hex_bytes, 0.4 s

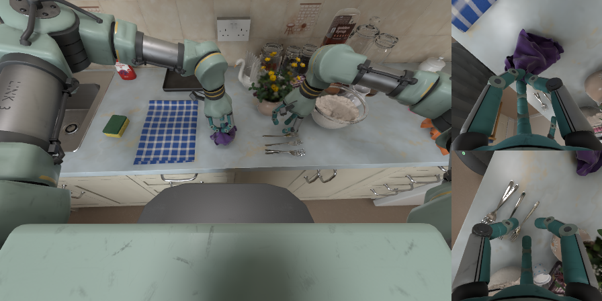R 209 477 383, -18 98 0, -13 -3 99, 32, tips 0 -25 146, 21 12 147, -21 12 146. L -10 477 369, 14 99 -4, -1 4 100, 2, tips 0 3 145, 11 -4 148, 0 -12 142. Base. Head 0 60. Camera 1485, 0 87 50, 100 0 0

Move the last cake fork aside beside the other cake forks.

80C82782D7C98008A0C5680080080080080080080080080083464898E8697EC821AFA800800800800800800800800800800800800800800
